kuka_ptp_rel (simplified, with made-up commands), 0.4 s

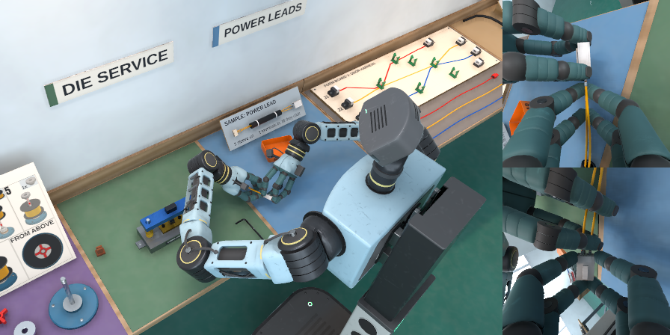R joints 33 47 -54 122 91 -61 148, 337 0 66, -16 77 -61, -16 -63 -76, 16, tips 18 -16 130, 19 16 131, -19 7 130, -19 -4 130. L joints 51 29 -62 86 106 -85 -44, 388 4 40, -49 -60 -63, -17 77 -61, 0, tips 18 3 131, 19 -6 132, -19 -5 132, -19 5 132. Torso joints 645. Base. Camera -175 777 1284, 40 -51 -76, -71 -69 9

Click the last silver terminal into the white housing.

R: GRIP(1.3)
L: PTP_REL {A1 0.19, A2 -0.53, A3 0.00, A4 -1.06, A5 -0.07, A6 -0.23, A7 -0.47}
